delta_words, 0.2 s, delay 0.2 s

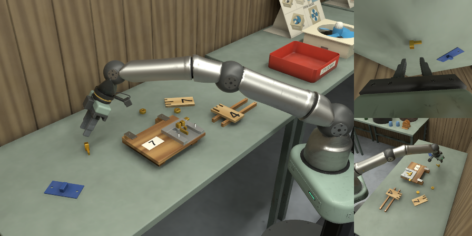R -305 734 1056, -50 85 -20, 39 1 -92, 36. Base. Camera 1641, 0 55 84, 100 0 0

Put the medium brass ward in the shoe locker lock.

R left 6 down 29 near 1 tipnear 2 cw 1 tipleft 2 B500500500
